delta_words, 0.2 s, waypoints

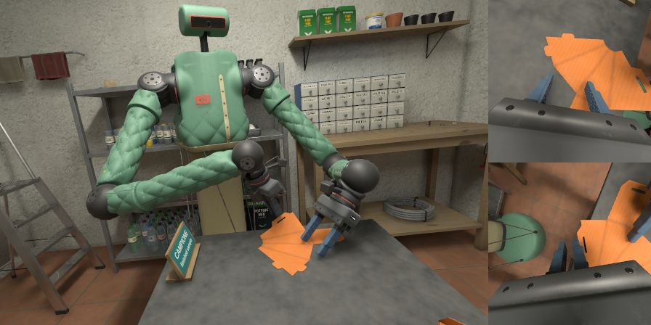R 66 327 688, 33 92 23, 56 0 -83, 13. L 142 358 547, -64 74 -20, -30 0 95, 62. Camera 1134, -2 23 97, 100 10 0

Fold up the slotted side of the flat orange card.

R right 4 up 12 near 11 cw 5 open 1 L left 1 down 4 away 1 tipaway 0 open 1
